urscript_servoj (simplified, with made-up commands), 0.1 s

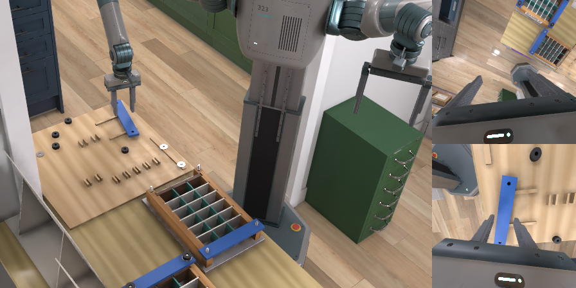R joints 61 102 -124 127 45 -39 3, 165 -543 920, 0 0 -100, 66 -75 0, 56. L joints 138 48 -120 91 -60 97 -143, 576 357 1454, 0 0 -100, 0 -100 0, 128. Torso joints 924. Base. Camera 1837 225 2320, -74 -17 -65, -28 96 7
right: servoj([1.0661, 1.7797, -2.1728, 2.2100, 0.7941, -0.6892, 0.0489])
right: rq_move(143)
left: servoj([2.4022, 0.8300, -2.0995, 1.5921, -1.0405, 1.6904, -2.4940])
left: rq_move(0)
set_torso([0.924])
set_base([0.000, 0.000, 0.0000])

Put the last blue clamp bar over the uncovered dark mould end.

right: servoj([1.0673, 1.7759, -2.1769, 2.2112, 0.7870, -0.6899, 0.0579])
set_base([0.000, 0.000, -0.0002])
